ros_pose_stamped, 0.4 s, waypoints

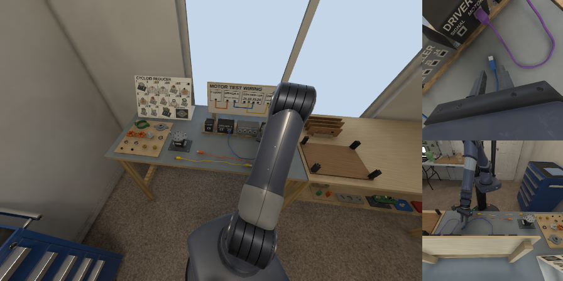R 468 -388 58, 26 -35 -90, -82 -57 -2, 31. Base. Camera 16 126 762, 63 -23 -74, -33 -94 0
pose: {position: {x: 0.4679, y: -0.3877, z: 0.0580}, orientation: {x: 0.862, y: -0.455, z: 0.202, w: 0.096}}
gripper: {position: 0.0308}
base: {forward: 0.0000, left: 0.0000, turn_left: 0.000}

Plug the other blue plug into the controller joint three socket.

pose: {position: {x: 0.4793, y: -0.4014, z: 0.0163}, orientation: {x: 0.862, y: -0.454, z: 0.202, w: 0.100}}
base: {forward: 0.0001, left: 0.0000, turn_left: 0.000}
